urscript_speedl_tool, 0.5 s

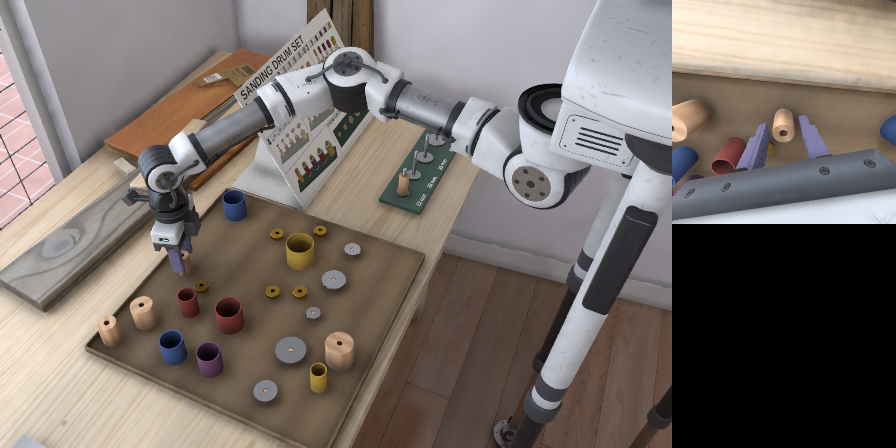R -291 904 821, 0 100 0, 11 0 99, 42. Base. Camera 952, 1 70 71, 100 -1 0

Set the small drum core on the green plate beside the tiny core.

speedl(in_tool([-0.001, 0.001, 0.003, 0.00, 0.00, 0.00]), a=5)
rq_move(255)
set_base([0.000, 0.000, 0.000])
